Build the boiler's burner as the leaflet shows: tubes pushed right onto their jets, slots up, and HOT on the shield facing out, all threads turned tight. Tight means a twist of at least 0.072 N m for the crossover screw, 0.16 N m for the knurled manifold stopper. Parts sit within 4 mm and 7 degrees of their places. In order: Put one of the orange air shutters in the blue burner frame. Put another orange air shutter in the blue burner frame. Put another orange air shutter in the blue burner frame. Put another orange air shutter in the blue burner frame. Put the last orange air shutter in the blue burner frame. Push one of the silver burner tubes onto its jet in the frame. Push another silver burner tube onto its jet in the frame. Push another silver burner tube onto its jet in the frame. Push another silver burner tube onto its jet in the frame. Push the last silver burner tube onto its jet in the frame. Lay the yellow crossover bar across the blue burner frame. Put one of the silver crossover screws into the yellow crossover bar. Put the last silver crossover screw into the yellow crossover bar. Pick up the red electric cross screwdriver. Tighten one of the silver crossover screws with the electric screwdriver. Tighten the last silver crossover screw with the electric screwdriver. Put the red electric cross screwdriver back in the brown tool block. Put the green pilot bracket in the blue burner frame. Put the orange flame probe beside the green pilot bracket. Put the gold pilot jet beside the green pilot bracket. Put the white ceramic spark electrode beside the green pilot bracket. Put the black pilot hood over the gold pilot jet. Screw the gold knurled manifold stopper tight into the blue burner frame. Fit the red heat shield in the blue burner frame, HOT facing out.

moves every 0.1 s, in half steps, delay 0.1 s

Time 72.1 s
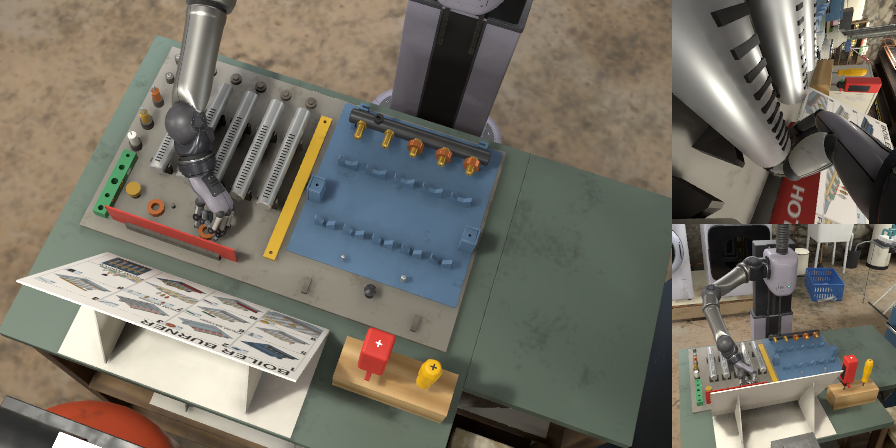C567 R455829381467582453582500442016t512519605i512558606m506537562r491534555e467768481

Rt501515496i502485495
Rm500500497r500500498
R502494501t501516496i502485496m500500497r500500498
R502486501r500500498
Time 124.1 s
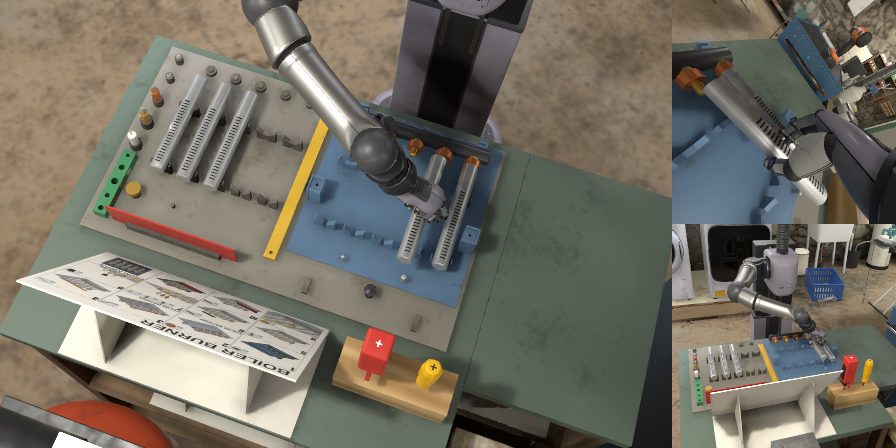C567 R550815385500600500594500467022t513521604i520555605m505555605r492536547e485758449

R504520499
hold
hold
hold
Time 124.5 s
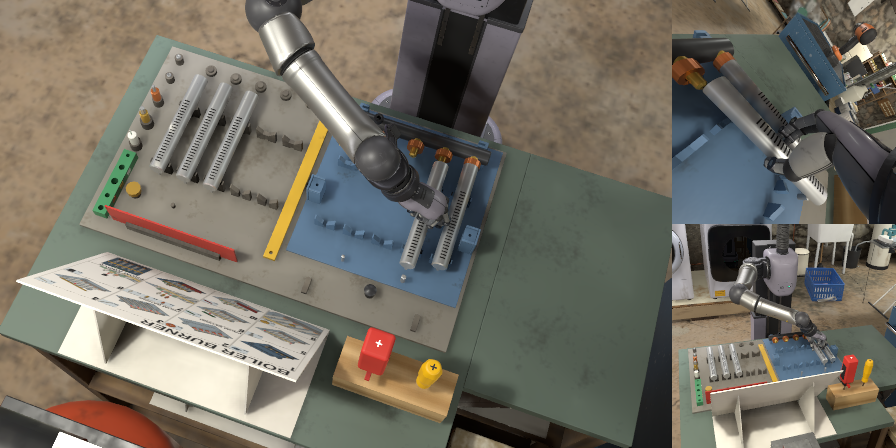C567 R551818385501600500594499467022t513521604i520555605m505555605r492536547e486759449

hold
hold
hold
hold
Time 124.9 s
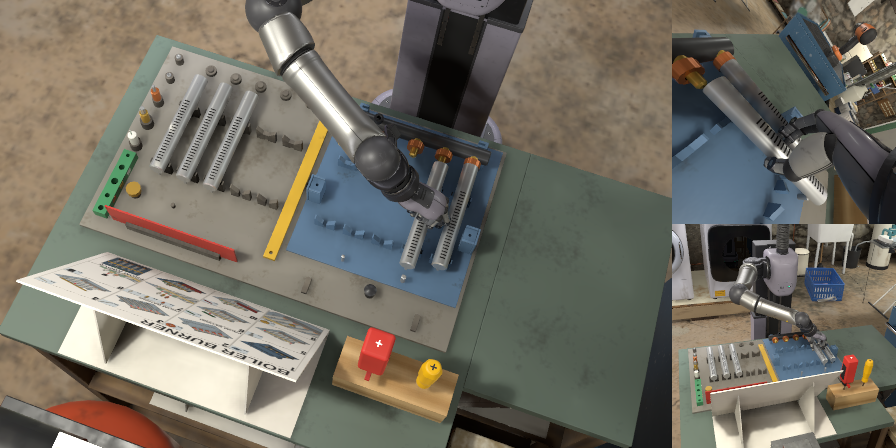C567 R551818385501600500594499467022t513521604i520555605m505555605r492536547e485759449

hold
hold
hold
hold
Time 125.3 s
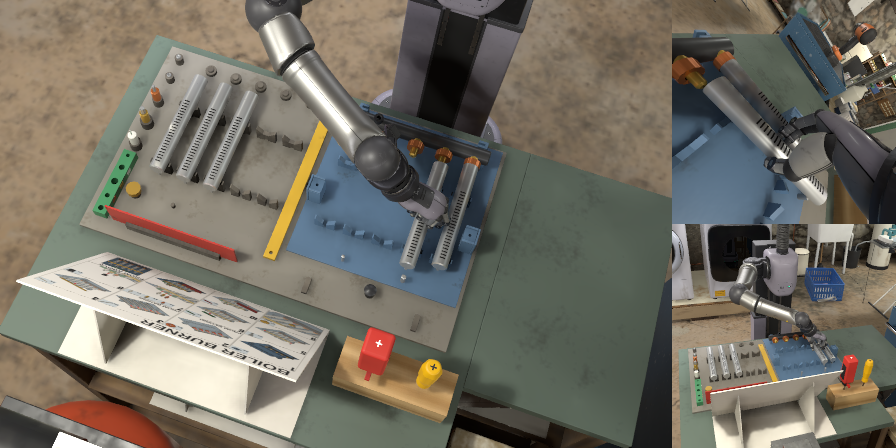C567 R551818385501600500594499467022t513521604i520555605m505555605r492536547e485759449

hold
hold
hold
hold
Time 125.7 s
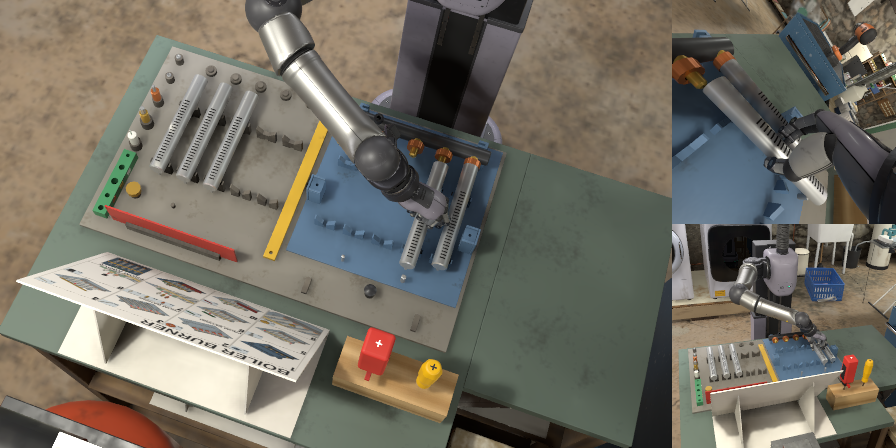C567 R551818385501600500594499467022t513521604i520555605m505555605r492536547e485759449

hold
hold
hold
hold
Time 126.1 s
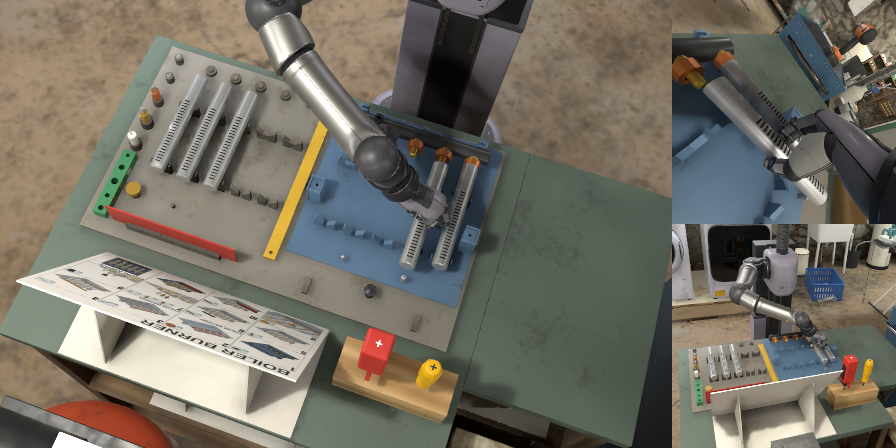C567 R551818385501600500594499467022t513521604i520555605m505555605r492536547e485759449

hold
hold
hold
R503504503
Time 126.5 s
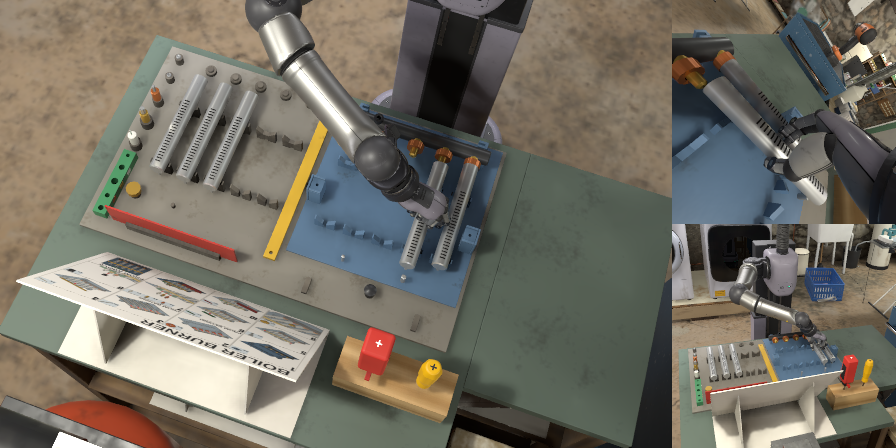C567 R551818385501600500594499467022t513521604i520555605m505555605r492536547e485759449

R503512503
R503520505501500502500
R503524505
R504518509
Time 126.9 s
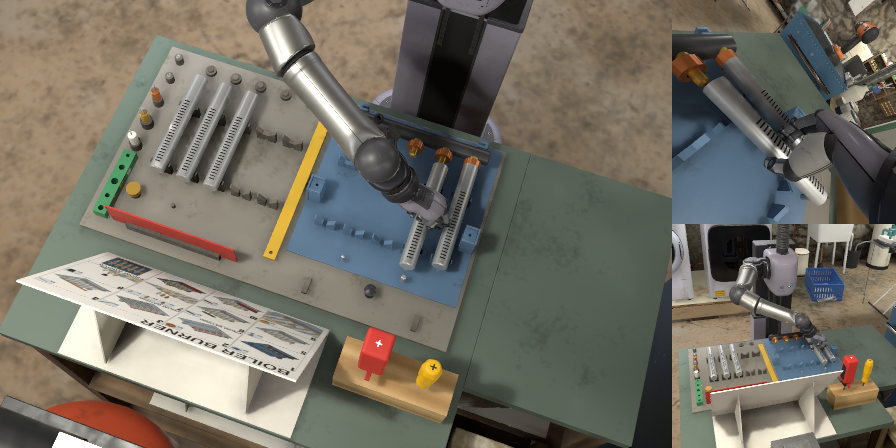C567 R551821385500600500594500467022t513521604i520555605m505555605r492536547e486760448

R506512516
R508504523
R510500530
R511498528
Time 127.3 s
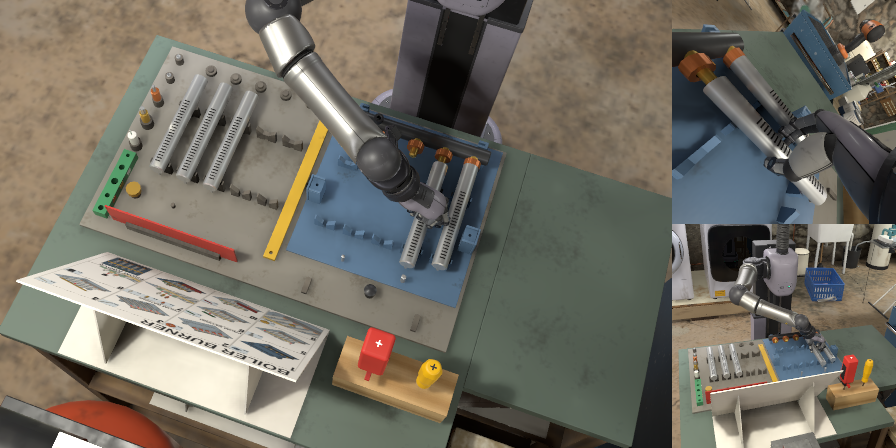C567 R551823388500600500594501467022t513521604i520555605m505555605r492536547e485759449

R510498524m500490497
hold
R504498507
hold
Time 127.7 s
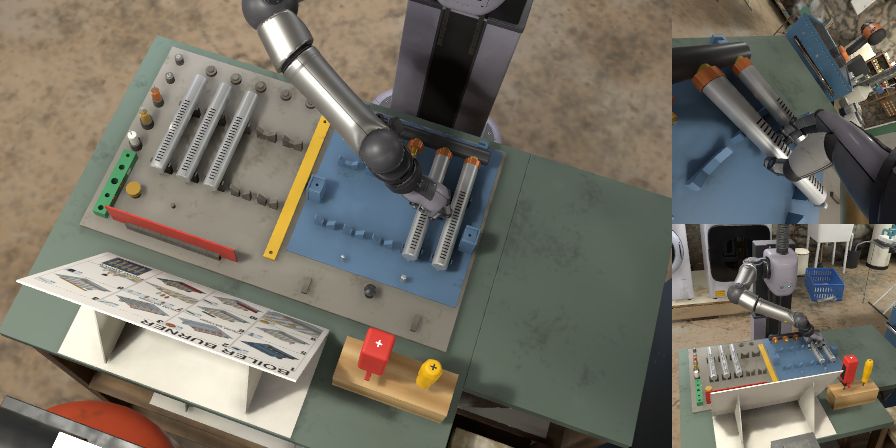C567 R552823391500600500594501467022t513521604i520555605m505555606r492536547e484759450

hold
hold
hold
hold
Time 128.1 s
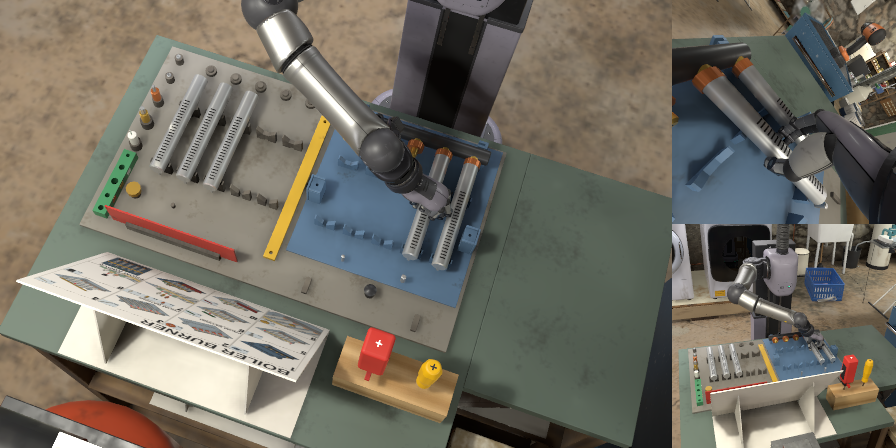C567 R552823391500600500594501467022t513521604i520555605m505555606r492536547e484759450

hold
hold
hold
hold
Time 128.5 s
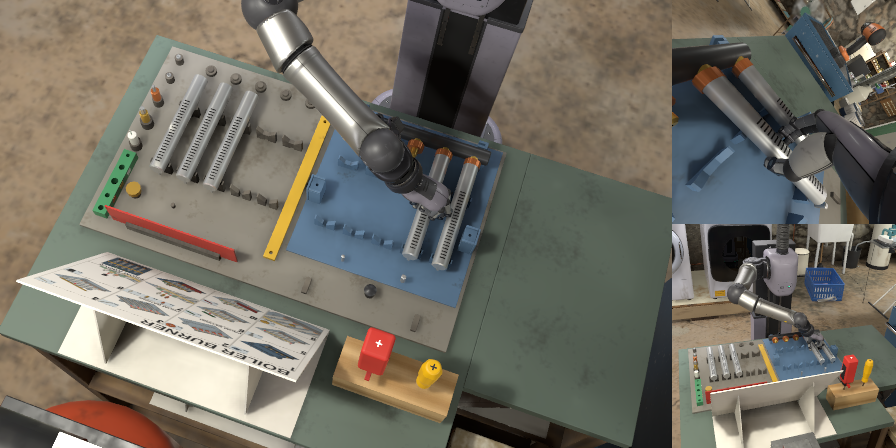C567 R552823391500600500594501467022t513521604i520555605m505555606r492536547e484759450

hold
hold
hold
hold
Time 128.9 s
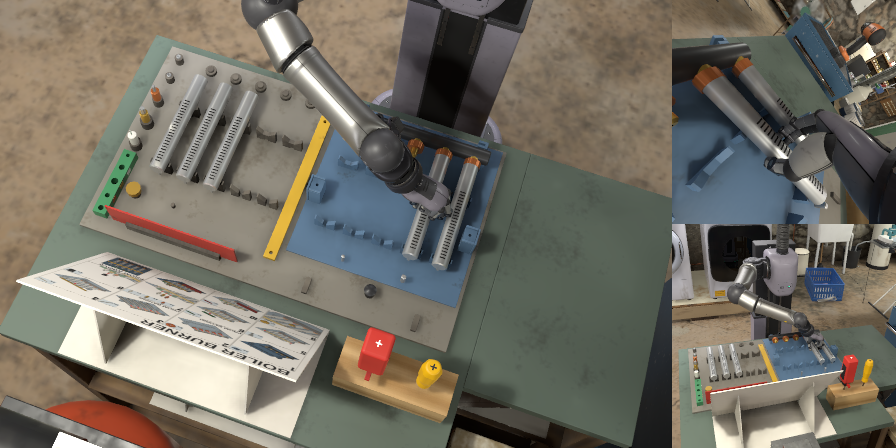C567 R552823391500600500594501467022t513521604i520555605m505555606r492536547e484759450

hold
hold
hold
hold
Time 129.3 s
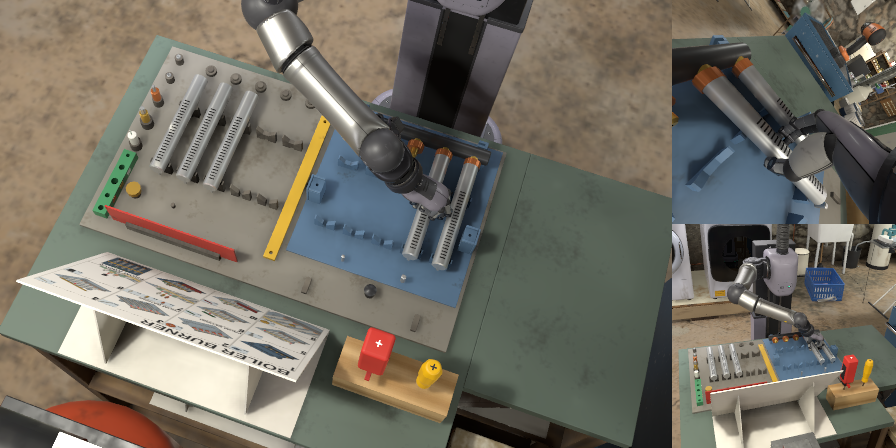C567 R552823391500600500594501467022t513521604i520555605m505555606r492536547e484759450

hold
hold
hold
hold
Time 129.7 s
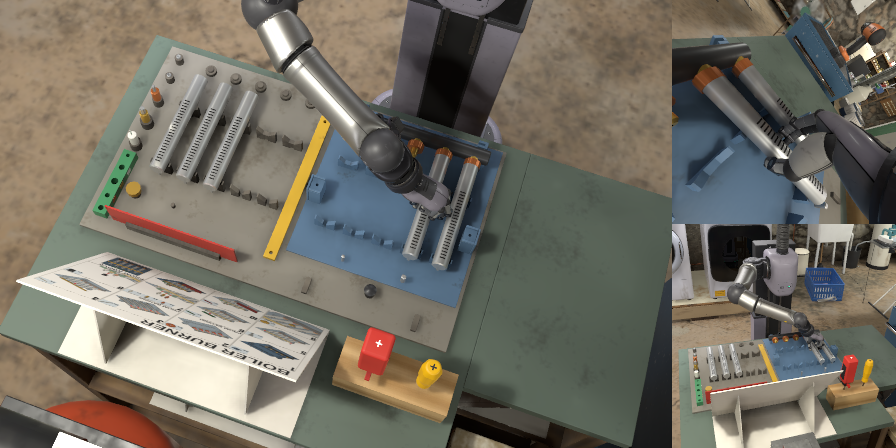C567 R552823391500600500594501467022t513521604i520555605m505555606r492536547e484759450

hold
hold
hold
hold
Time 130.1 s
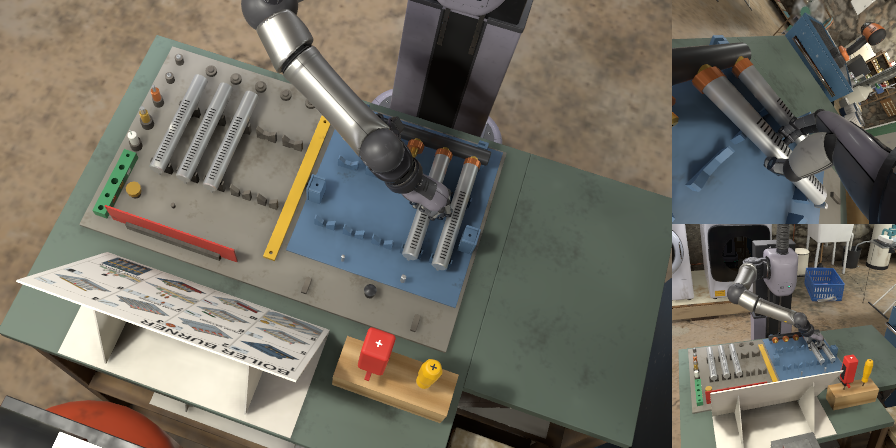C567 R552823391500600500594501467022t513521604i520555605m505555606r492536547e484759450

hold
hold
hold
hold
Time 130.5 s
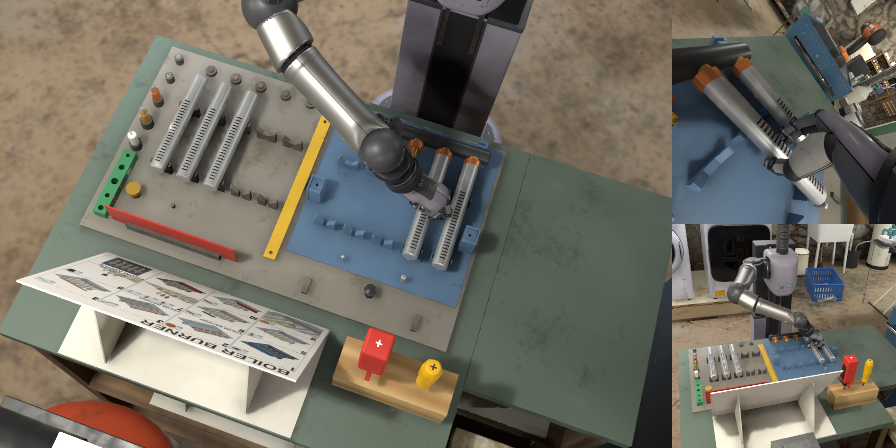C567 R552823391500600500594501467022t513521604i520555605m505555606r492536547e484759450

hold
Rt502519495i498490497m500491497
Rt501508499i499496499m500496499
Rt500499500i500501500m500501500
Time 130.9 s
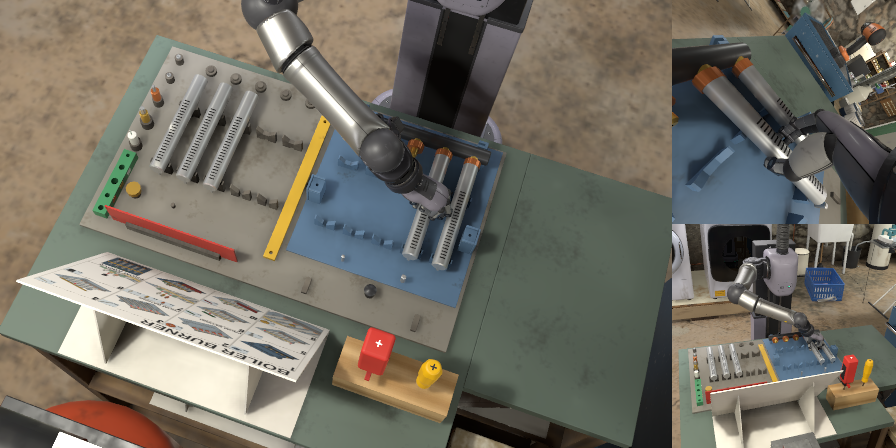C567 R553823391500600500594501467023t512521604i519555606m506555606r492536547e484759450

Rt500498500i501502500m500502500
Rt500497500i500503500m500503500
Rt500497500i500504500m500504500
Rt500494500i500507500m500507500r500499503
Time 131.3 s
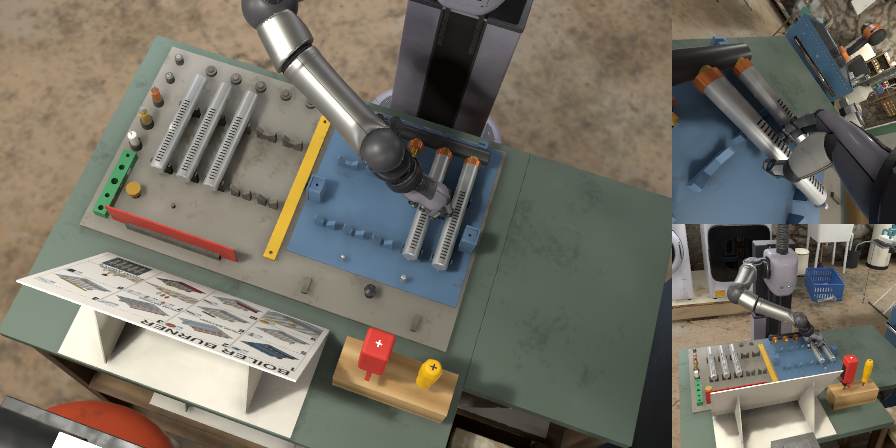C567 R553823391500600500594501467029t512517604i520559606m505559606r492536547e484759450

R502500501t500497500r500499504
Rm500504499r500499504e500508500
Rr500499505
Rr500499504
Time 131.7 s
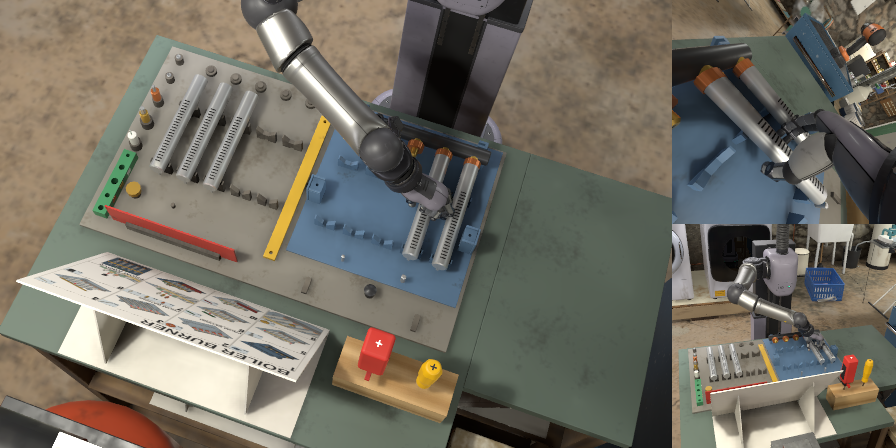C567 R552823391500600500594500467037t512514604i520564606m505562605r492534552e484759450

Rm500503500r500499503
Rm500504501
Rr500500501
hold
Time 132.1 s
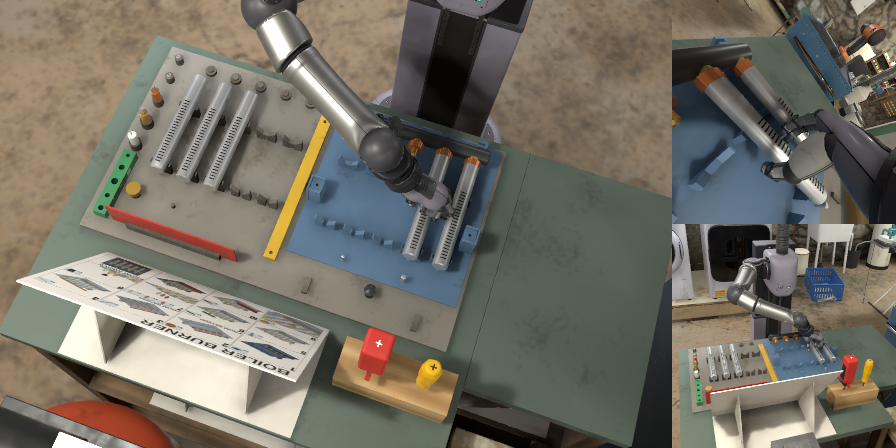C567 R552823391500600500594500467037t512514604i520564606m506563605r492534555e484759451

hold
R504492499m499504501
R504480499
R502462501
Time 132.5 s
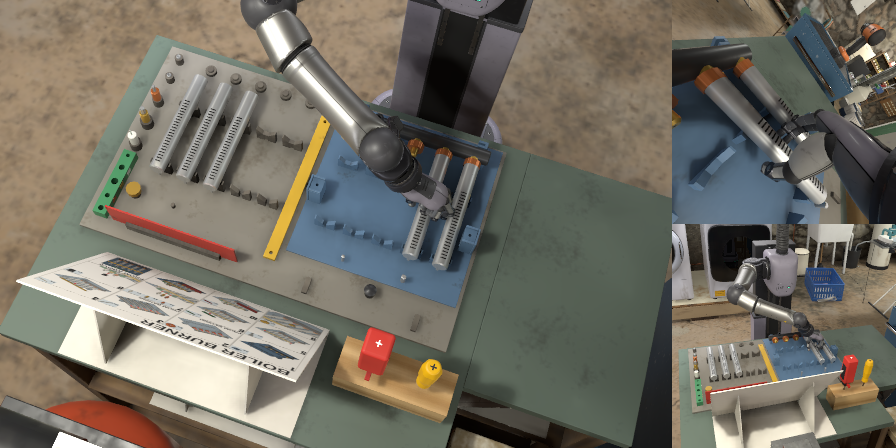C567 R552822391500600500594500467038t512514604i520564606m505564606r492534555e484759451

R495444503m500503500
R474436511m500500499
R450436521m501498499
R414452531e448490564
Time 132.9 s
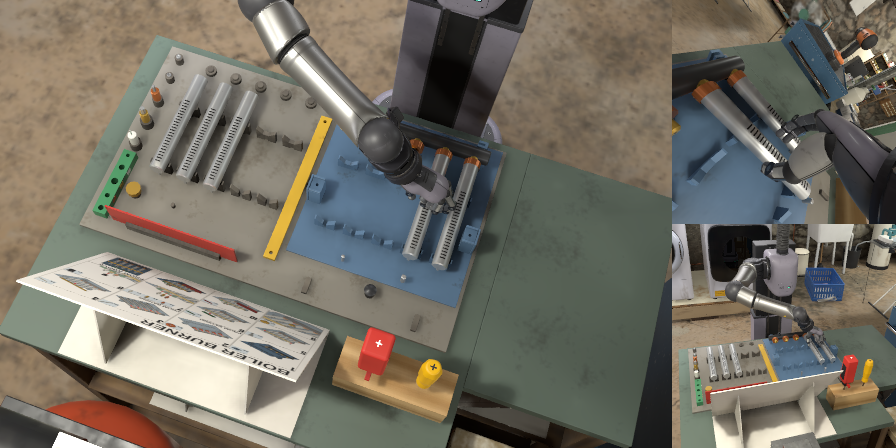C567 R549813392499600500594501467039t512514604i520564606m505566605r492534555e481754453

R386468542
R360484551m500499500
R346494555
R341496558e447512611
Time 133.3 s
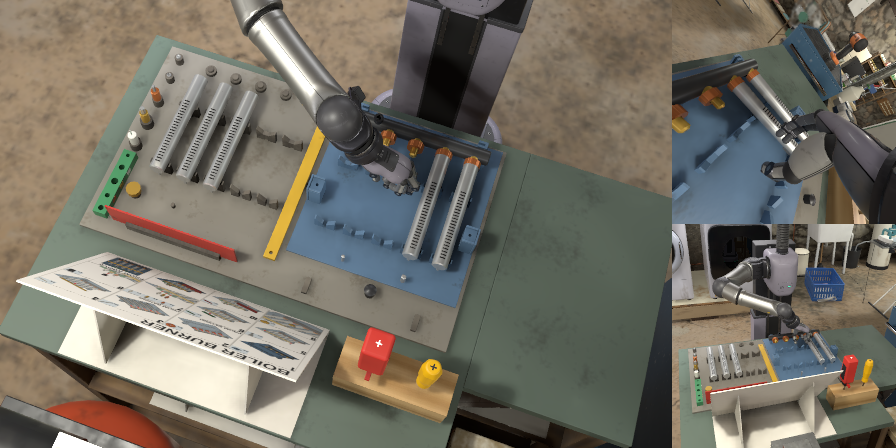C567 R529809399500600500594500466038t512514604i520564606m505565605r492534555e471754468

R339498559
R339498559
R339500559
R339500557500500500500
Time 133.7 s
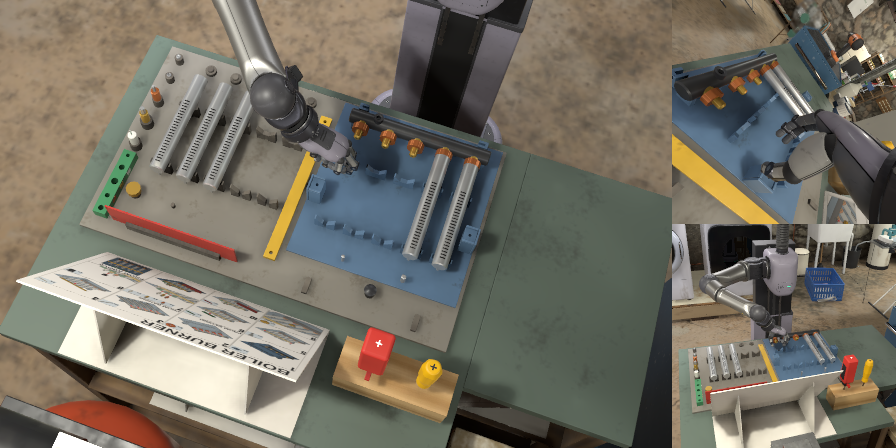C567 R503809408500600500594500467038t512514604i520564606m505564605r492534555e465756485

R339500557
R344502556
R351506554
R374514546
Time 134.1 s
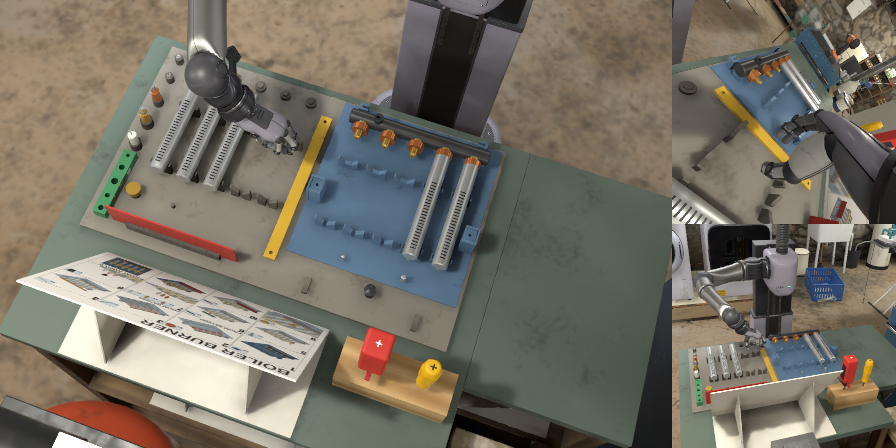C567 R478809418500600500594500467038t512514604i520564606m505564605r492534555e464756495

R402522536
R437526523e501512502
R465526513e501514496
hold
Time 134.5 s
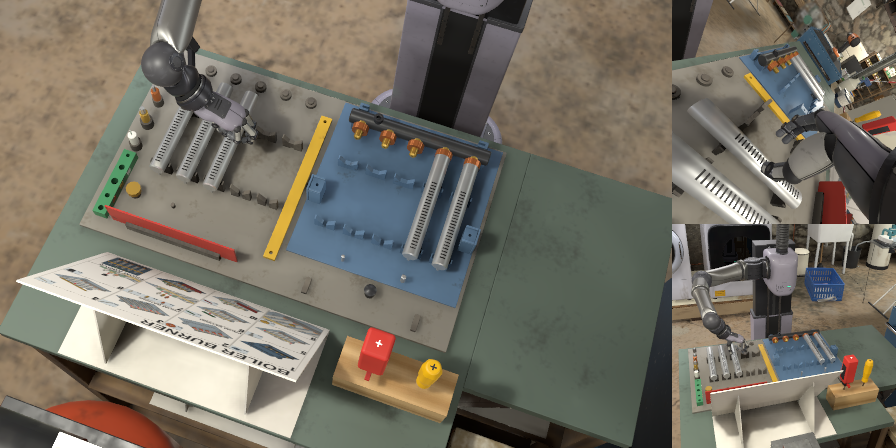C567 R464813422500600500594500467038t512514604i520564606m505564605r492534555e464757496

R498508501
hold
R502500501
hold
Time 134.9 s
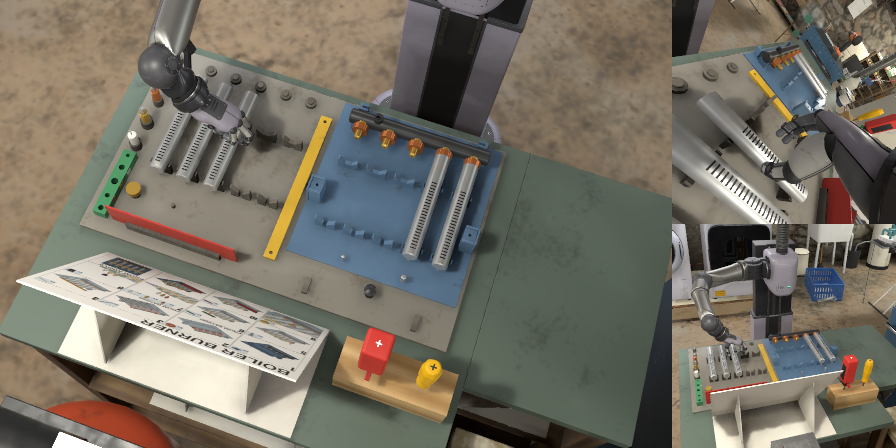C567 R464814423500600500594500467038t512514604i520564606m505564605r492534555e464758496

hold
hold
hold
hold
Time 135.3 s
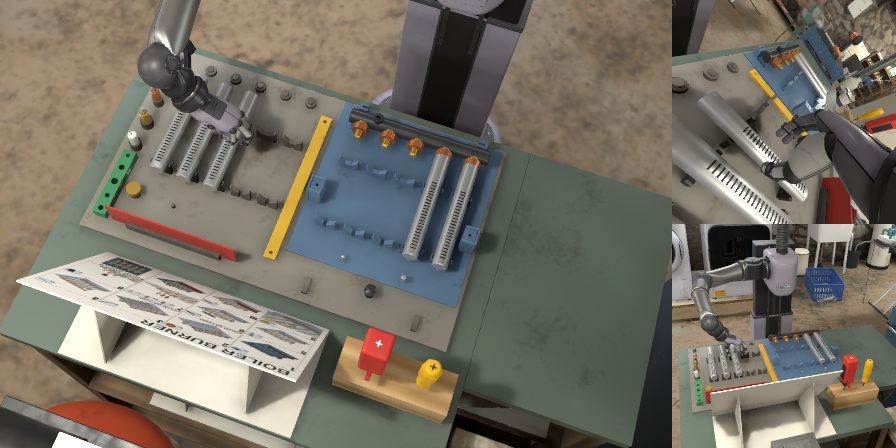C567 R464814423500600500594500467038t512514604i520564606m505564605r492534555e464758496

hold
hold
hold
hold
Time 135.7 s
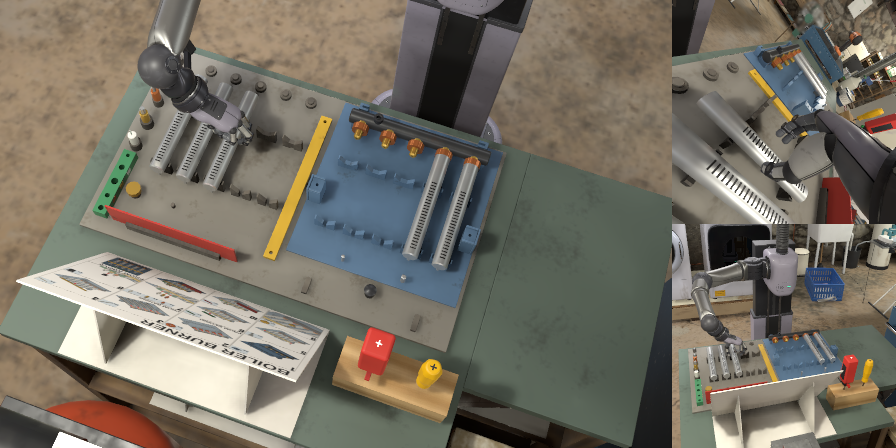C567 R464814423500600500594500467038t512514604i520564606m505564605r492534555e464758496

hold
hold
R502506501
R502514501
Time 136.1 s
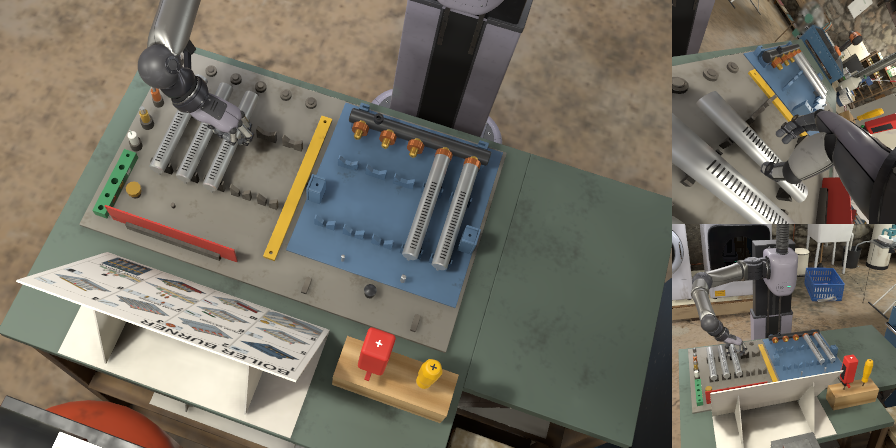C567 R464815423500600500594500467038t512514604i520564606m505564605r492534555e464758496

R502528501
R500538500
R500538500
R501532502
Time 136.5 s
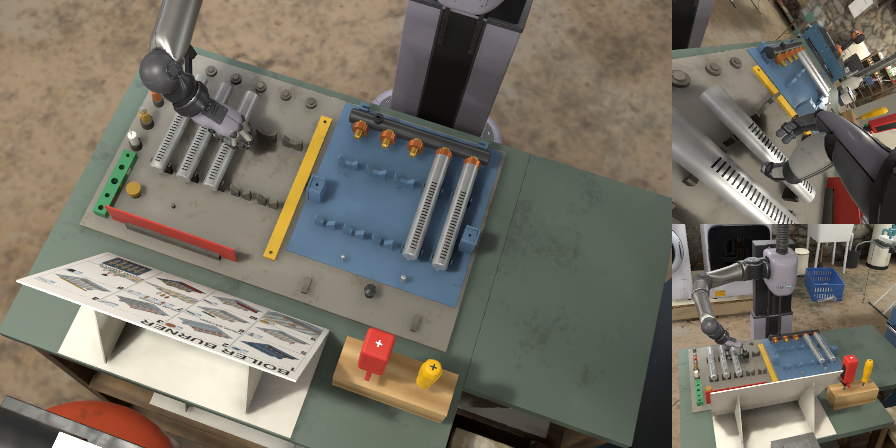C567 R463820423500600500594500467038t512514604i520564606m505564605r492534555e464759495

R502518501
hold
R502502501
hold
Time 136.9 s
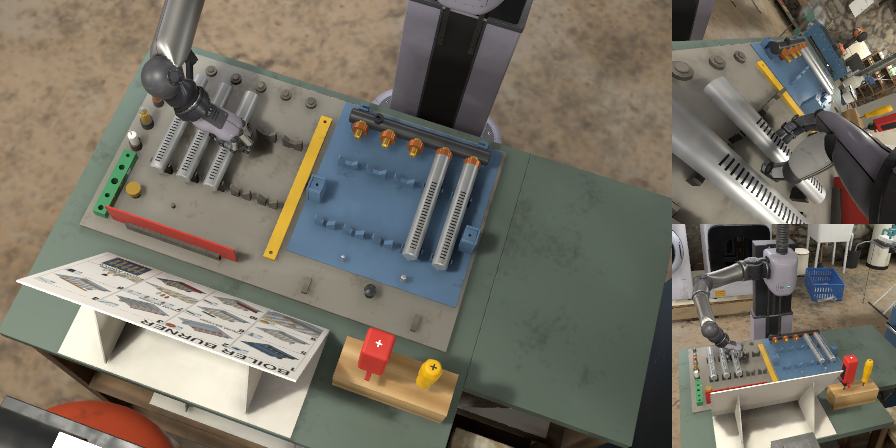C567 R463822423500600500594500467038t512514604i520564606m505564605r492534555e464760495

hold
hold
hold
hold
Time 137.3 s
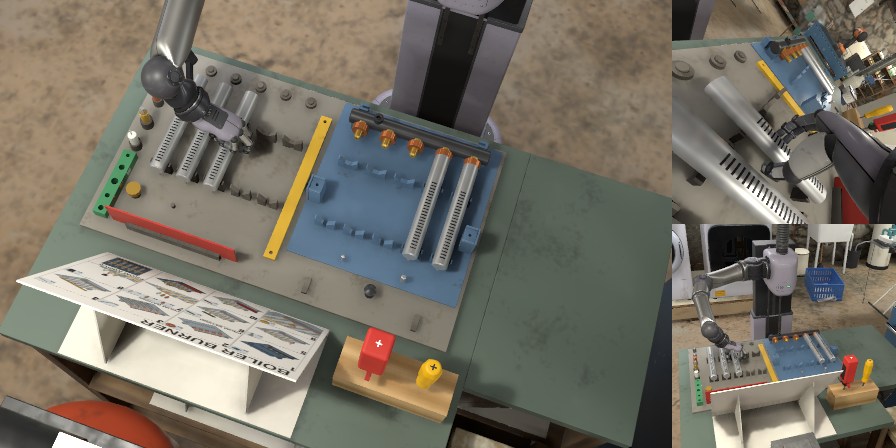C567 R463823423500600500594500467038t512514604i520564606m505564605r492534555e464760495

Rt500505500i500494500m500495500
hold
Rt500505500i500494500m500495500
Rt500504500i500494500m500495500
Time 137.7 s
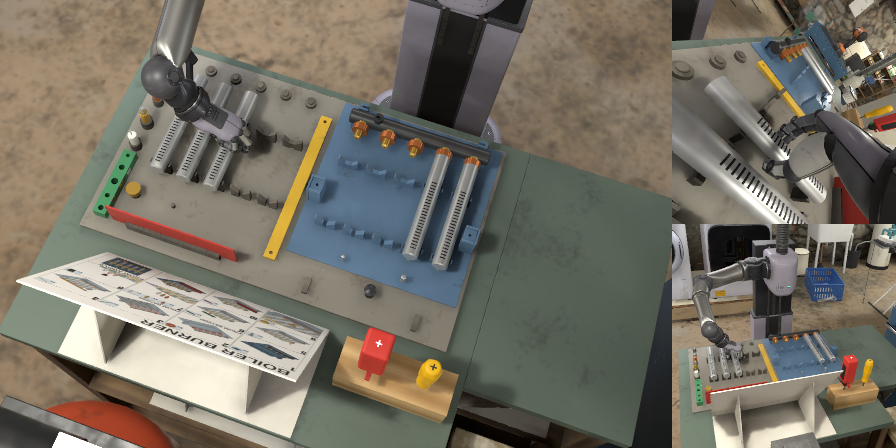C567 R463822423500600500594500467028t512519604i520559606m505560605r492534555e464760495

Rt500504500i500494500m500495500
Rt500504500i500498499m500495500
R502498501t501507499i499495499m500498499
Rt502515495i498491497m500494497r500500498
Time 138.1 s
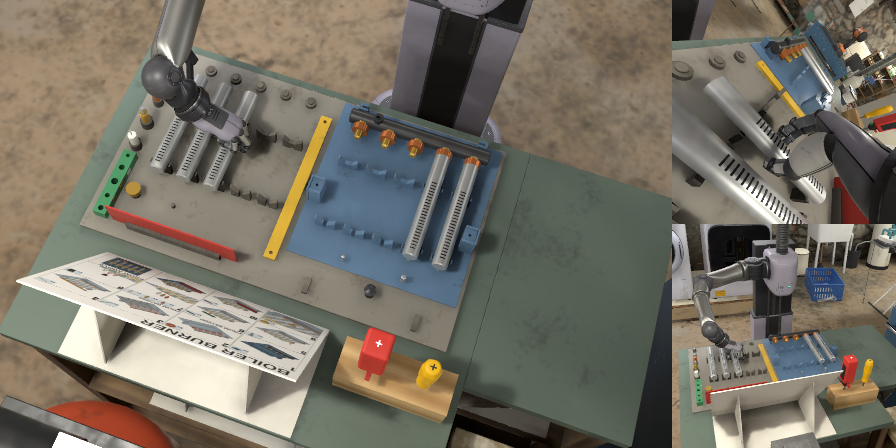C567 R463822423500600500594500467024t512520605i520557606m505557606r492534555e464760495

Rt502523492i498487496m499490495
Rm499490496r500500497
R502494501t502522493i499487496m499490496
R502490501r500500498
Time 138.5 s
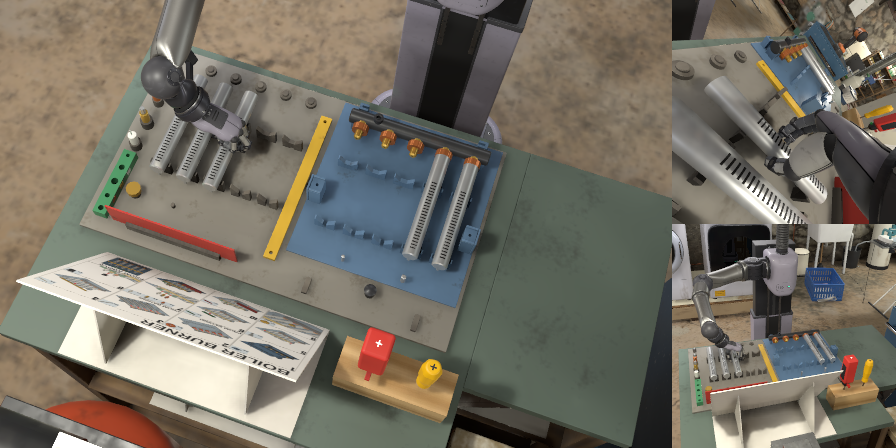C567 R463823423500600500594500467022t512522604i520556605m505556605r492534552e464760495

R502478501i498487496r500500498
R502464499
R509448496r500500498
R521438492
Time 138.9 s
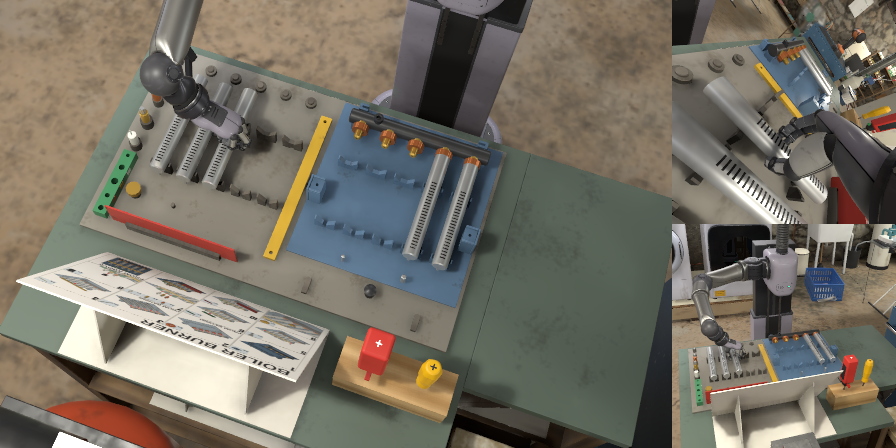C567 R463818423500600500594500467022t512522604i520556605m505556605r492534550e464758496

R542436483r500500498
R571444471
R600458458
R628476446r500501499
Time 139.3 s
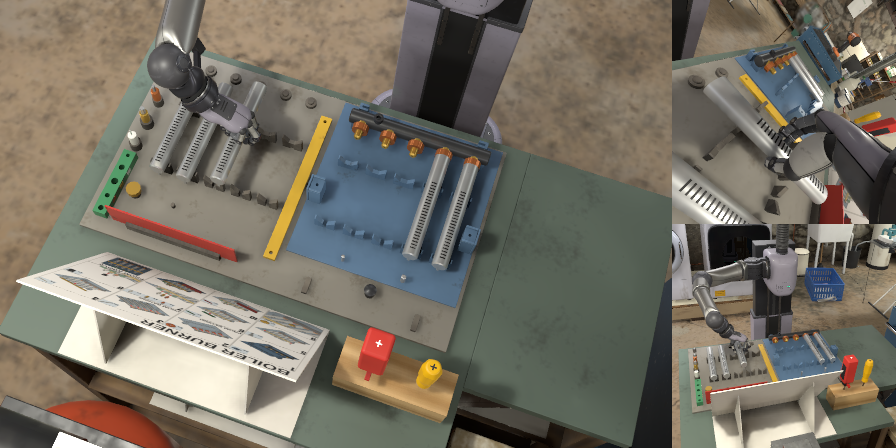C567 R472809419500600500594500467022t512522604i520556605m505556605r492534549e464756495

R648488437e504500451
R657494433e508502436
R659496432e514502423
R661496433r500501499e521498412
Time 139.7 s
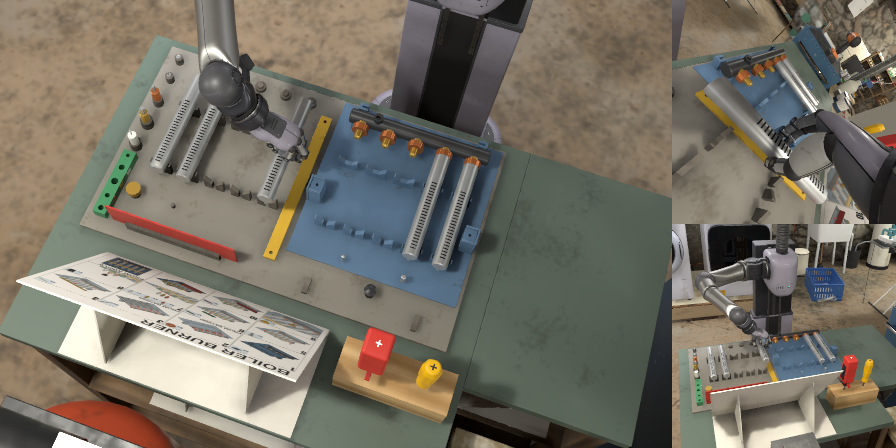C567 R495808408499600500594501467022t512522604i520556605m505556605r492535548e465756486

R662498431e528498406
R662498431
R655502435
R642512442
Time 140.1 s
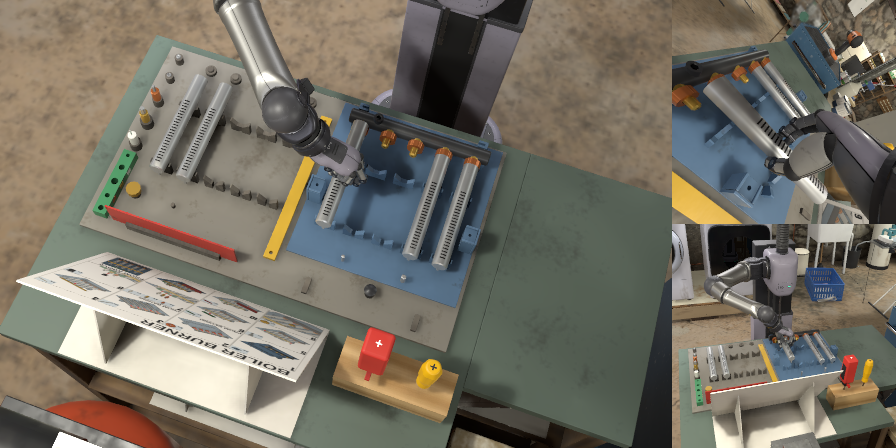C567 R520808397500600500594500467022t512522604i520555605m505556605r492536547e470755470

R618526451
R590540464
R557546475498500499500
R531544488
